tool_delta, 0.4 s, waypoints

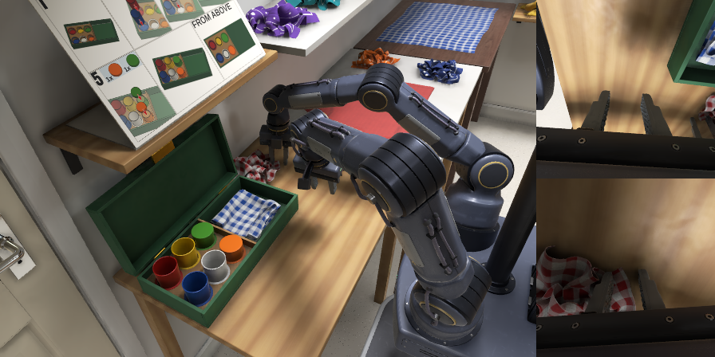R -27 789 1045, -4 100 1, 98 4 -17, 32. L 88 673 772, 15 95 27, -88 0 48, 39. Base. Camera 802, -5 64 77, 100 8 0

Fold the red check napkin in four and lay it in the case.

R500499504500500500489 L500500500 B500500500
